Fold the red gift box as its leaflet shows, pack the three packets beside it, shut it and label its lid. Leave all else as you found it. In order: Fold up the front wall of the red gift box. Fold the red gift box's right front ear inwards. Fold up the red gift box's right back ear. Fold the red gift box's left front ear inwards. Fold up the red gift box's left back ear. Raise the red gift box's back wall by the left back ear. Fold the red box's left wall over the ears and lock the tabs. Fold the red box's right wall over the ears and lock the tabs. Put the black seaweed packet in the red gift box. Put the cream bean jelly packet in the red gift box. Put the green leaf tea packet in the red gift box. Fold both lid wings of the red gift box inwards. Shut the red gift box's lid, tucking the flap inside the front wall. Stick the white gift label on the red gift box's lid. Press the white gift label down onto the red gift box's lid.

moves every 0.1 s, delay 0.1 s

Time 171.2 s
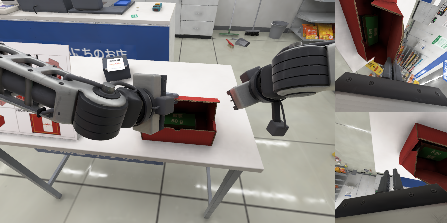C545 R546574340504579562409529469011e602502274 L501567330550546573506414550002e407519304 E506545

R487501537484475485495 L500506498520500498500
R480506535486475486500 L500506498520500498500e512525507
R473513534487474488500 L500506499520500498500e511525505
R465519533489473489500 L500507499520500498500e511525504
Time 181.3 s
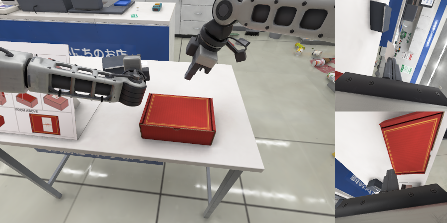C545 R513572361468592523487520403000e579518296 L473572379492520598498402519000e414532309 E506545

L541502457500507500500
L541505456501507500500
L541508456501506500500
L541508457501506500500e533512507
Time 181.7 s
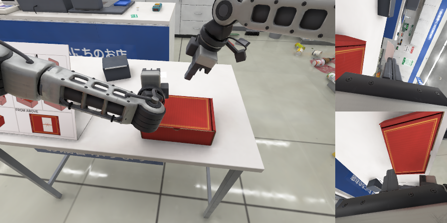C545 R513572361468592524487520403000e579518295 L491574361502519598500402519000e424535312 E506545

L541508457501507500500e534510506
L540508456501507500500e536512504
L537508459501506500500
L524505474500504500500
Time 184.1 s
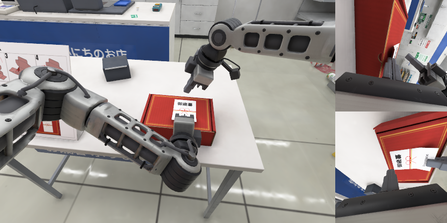C545 R513585361468592524487520403000e579523296 L509594337512535593504407535000e441548312 E506545

R500502500
R500512500
R500523499
R500525499
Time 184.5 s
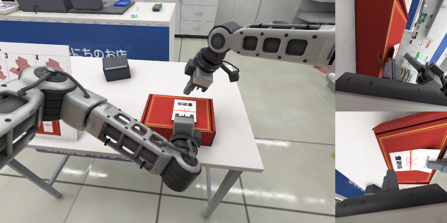C545 R513590361468592523487520403000e579526297 L509594337512536593504407536000e440548312 E506545

R501521499500499500500
R502516498
R503513498
R503513498
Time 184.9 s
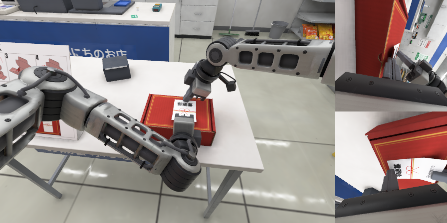C545 R513595361467591524488521403000e580529297 L509594337512536593504407536000e441548312 E506545

hold
hold
L500498500500500500516
L500495499
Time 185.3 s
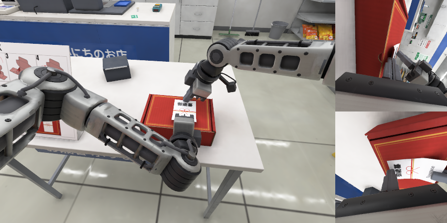C545 R513595361467591525488522403000e580529297 L509594337512536593504407535000e441548312 E506545

L499491489
L497491478498501500500
L497491486491507497500
L497494505484513494496
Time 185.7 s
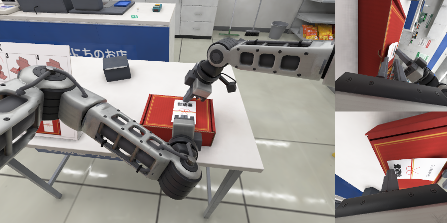C545 R513595361467591525488522403000e580530297 L509590332516540590504408540016e437547313 E506545

L497494515479517491500
L497494517477518491496
L498495521478516492500e452473488
L499497527480513493494e468474490
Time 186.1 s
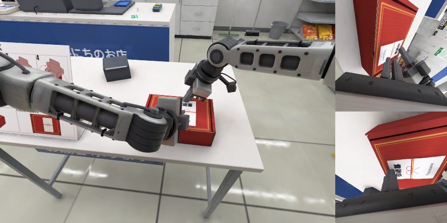C545 R513595361467591524488521403000e580530297 L507588339541562567507425565006e415536309 E506545

L502501537483509495500e489478497
Re499504501 L505506545486504498500e507483503
Re499503501 L506509550488501500500e520486508
L506508547490501501500
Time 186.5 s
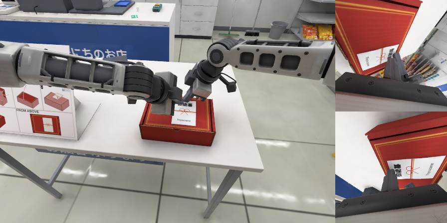C545 R513595361467591524488522403000e580529297 L508589354549571550510438578000e414530309 E506545

L503505530494500501500
L501503511498500500500
hold
hold
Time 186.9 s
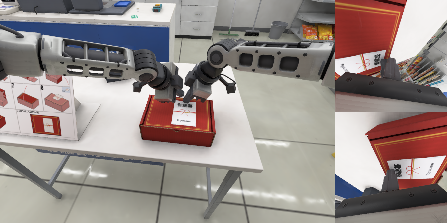C545 R513596361467591524488521403000e580530297 L509591364549575545510444582000e420528311 E506545

hold
hold
L501502501
L501503501
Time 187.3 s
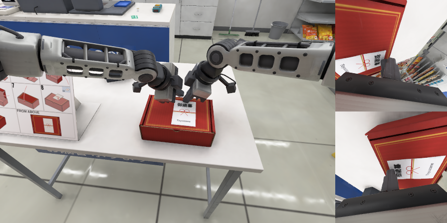C545 R513596361467591524488521403000e580530297 L509591364549575545511444582000e420528311 E506545

hold
hold
hold
L500510498
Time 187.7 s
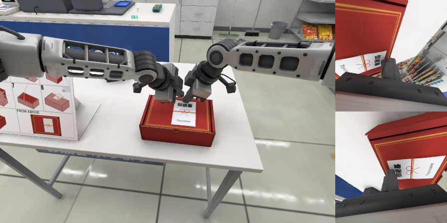C545 R513596361467591524488521403000e580530297 L509591364548575545511444582000e420528311 E506545

L499517495
L498517493
L499513491
L498511480
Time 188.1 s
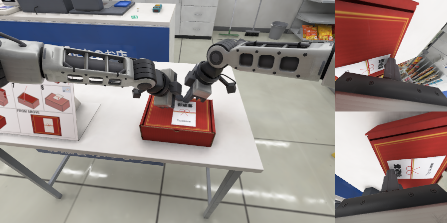C545 R513596361467591524488521403000e580530297 L509595362549574547510442581000e419531311 E506545

L497511469
L497511463
L497511462e489503496
L496511462
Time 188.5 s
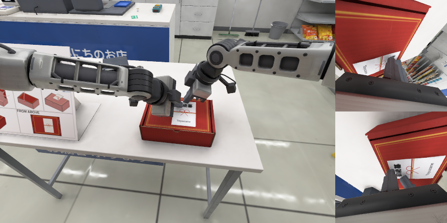C545 R513595360467591524488521403000e580530297 L507594351549573548509441580000e414532309 E506545

L496512461
L496512461
L497510464
L498510476
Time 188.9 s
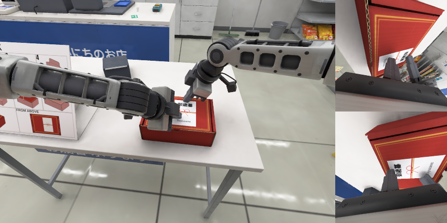C545 R513595360467591524488521403000e580529297 L506594339549573548510441580000e411533308 E506545

L500507491
L501497501
L504486508
L514486522
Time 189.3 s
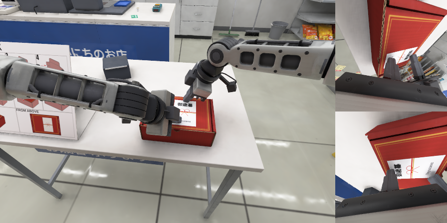C545 R513595361467591524488521403000e580529297 L506592337548575546510443582000e410531308 E506545

L525495532e527491511
L529501537e533496512
L527503534e533500510
L516510519e520505506
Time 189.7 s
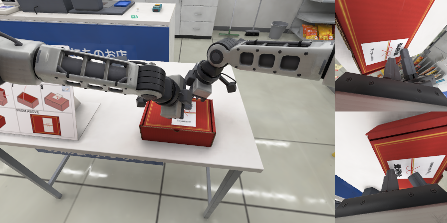C545 R513595361467591524487521403000e580530297 L517591351548575545511444582000e423530312 E506545

L506517503
L499519496
L498513492
L496510484
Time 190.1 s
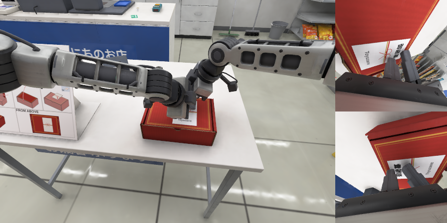C545 R514595361467591524487521403000e580529297 L518594351549573547510442581000e424533312 E506545

L495510474
L495511467
L496511466
L496511467
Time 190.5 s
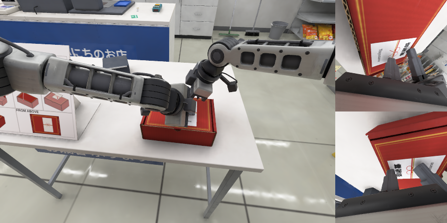C545 R514595361468591524488521403000e580529297 L517594342549573548509441580000e421534311 E506545

L496510469
L497510479
R499510499 L499507490
R498498500e498495501 L501497499e502488502
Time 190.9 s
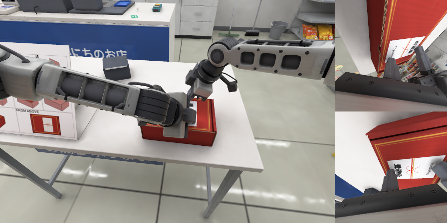C545 R514595361468592524488521403000e580529297 L516595335549573547510442581000e420536311 E506545

R498484500e498486500 L498484503e499480501
R502470497500500500500 L480471501
R510465491501500500510 L459466494499500500527
R521466483502500500508 L448465491
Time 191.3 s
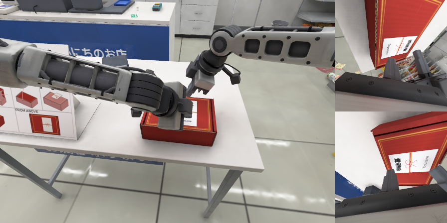C545 R515585359468592524488521403000e582522295 L508585335548575545510444582012e411526307 E506545

R532468476503500500531 L447465491500500500540
R538468470503500499500 L448466491500500500540
R539468468503500499540e542481464 L451468491500500500528
R540468468503500500540 L469480494
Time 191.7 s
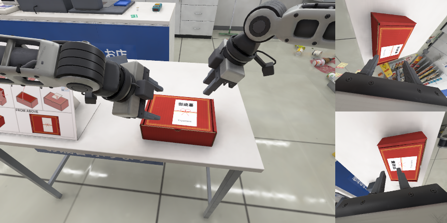C545 R530571347469591528488526404061e600515282 L486570331549575545510444582080e389520291 E506545

R538471470503500500519
R524483482 L499501500
R508494494
hold
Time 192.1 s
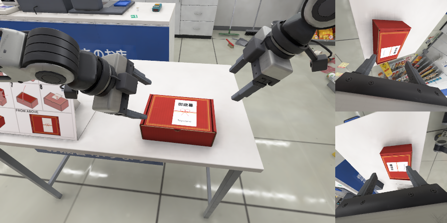C545 R540563339469590531488529405080e609513272 L483568330549575545510444582080e386519289 E506545

hold
L501500500
hold
R500501500
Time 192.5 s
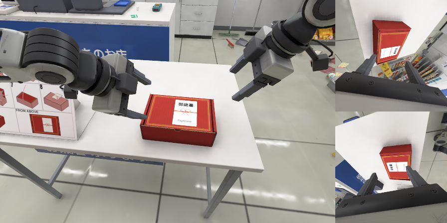C545 R540563339469590531488528405080e609513272 L483569330549575545510444582080e387519289 E506545

hold
hold
hold
hold
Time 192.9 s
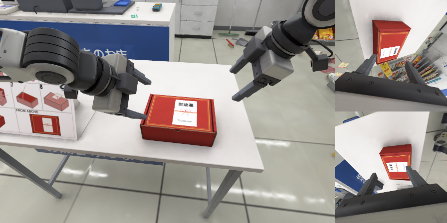C545 R540563339469590531488528405080e609513272 L483568330549575545510444582080e387519289 E506545

hold
hold
hold
hold
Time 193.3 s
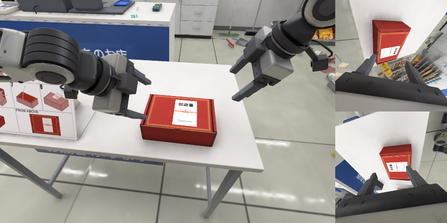C545 R540563339469590531488528405080e609513272 L483569330549575545510444582080e387519289 E506545

done
